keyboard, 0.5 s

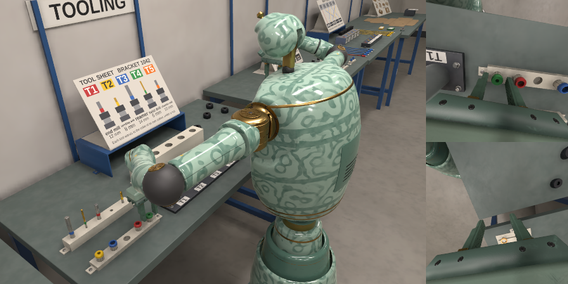R 266 533 1588, -1 100 0, -78 -1 63, 54. L -237 739 874, -1 100 1, -66 0 -75, 38. Base. Camera 1602, -2 48 88, 100 4 0

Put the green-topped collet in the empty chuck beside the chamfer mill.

L> r6 x38
